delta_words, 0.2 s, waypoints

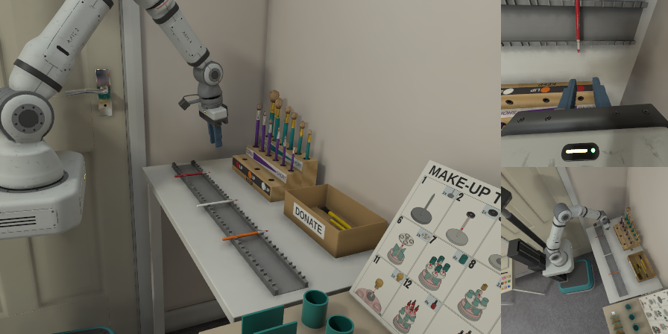R -92 403 1309, 11 98 15, -51 -7 86, 26. Camera 522, 2 35 94, 100 -4 0

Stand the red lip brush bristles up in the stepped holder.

R left 17 down 10 near 9 tipnear 6 cw 1 tipleft 9
